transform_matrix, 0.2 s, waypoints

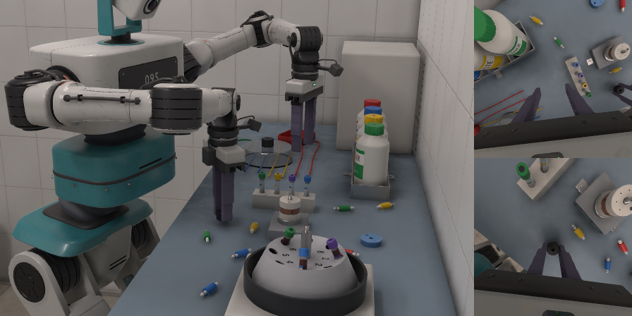R 280 78 30, 0 0 -100, 82 -57 0, 30. L 359 335 141, 0 0 -100, 0 -100 0, 64. Base. Camera 960 -1063 589, -47 83 -31, 87 49 1
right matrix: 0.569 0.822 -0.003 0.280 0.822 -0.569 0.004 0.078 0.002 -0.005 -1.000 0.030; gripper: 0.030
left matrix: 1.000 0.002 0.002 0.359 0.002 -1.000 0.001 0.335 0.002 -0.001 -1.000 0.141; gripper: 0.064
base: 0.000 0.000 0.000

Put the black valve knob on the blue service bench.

right matrix: 0.569 0.822 -0.002 0.280 0.822 -0.569 0.005 0.078 0.003 -0.004 -1.000 0.017; gripper: 0.020
left matrix: 1.000 0.002 0.000 0.358 0.002 -1.000 -0.001 0.336 0.000 0.001 -1.000 0.141
